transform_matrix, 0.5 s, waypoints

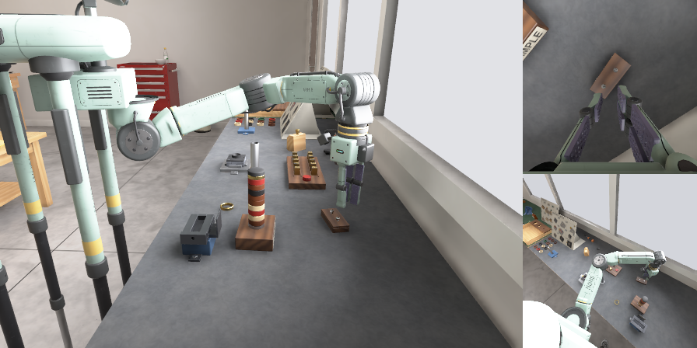R 714 -296 78, 0 0 -100, 84 54 0, 24. Base. Camera 377 -976 417, 18 92 -36, 98 -20 0
matrix: -0.543 0.840 0.000 0.714 0.840 0.543 0.001 -0.296 0.001 0.000 -1.000 0.078; gripper: 0.024
base: 0.000 0.000 0.000

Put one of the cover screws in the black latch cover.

matrix: -0.394 0.919 0.000 0.702 0.919 0.394 -0.007 -0.303 -0.006 -0.003 -1.000 0.037; gripper: 0.018
